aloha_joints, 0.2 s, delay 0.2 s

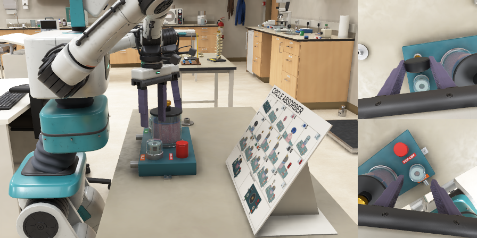R joints 133 23 -112 129 -59 66 139, 279 -69 169, 0 0 -100, -74 -68 0, 67. L joints 98 51 -88 126 92 -91 -111, 389 182 145, 14 -1 -99, -10 -100 0, 57. Torso joints 324. Base. Camera 214 -1178 506, 12 95 -29, 99 -13 -1
[1.709, 0.893, -1.532, 2.197, 1.598, -1.589, -1.931, 0.44, 2.317, 0.410, -1.950, 2.256, -1.029, 1.146, 2.420, 0.52, 0.324, 0.000, 0.000, 0.000]

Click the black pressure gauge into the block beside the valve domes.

[1.678, 0.897, -1.550, 2.202, 1.557, -1.566, -1.931, 0.36, 2.317, 0.410, -1.950, 2.256, -1.029, 1.146, 2.420, 0.52, 0.324, 0.000, 0.000, 0.000]
